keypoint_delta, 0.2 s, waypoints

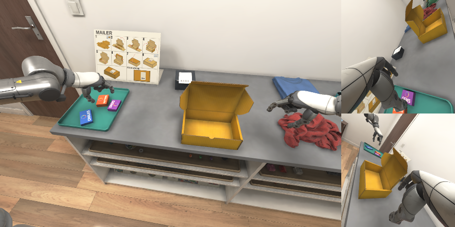R 394 408 376, -16 95 25, -67 -29 68, 46, tips 12 8 134, 16 93 136, 7 47 80, -11 43 72. L -298 433 525, 1 96 28, -81 18 -56, 49, tips 11 -6 134, 16 -95 135, 6 -47 80, -11 -44 71. Base. Head 9 46. Camera 590, 0 72 69, 100 0 0

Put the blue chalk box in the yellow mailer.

R500500500497498503503501497t500500500i500500500m499500500r500500500 L460517501480496498493504497t500500500i500499500m500500501r500500500 B500500500
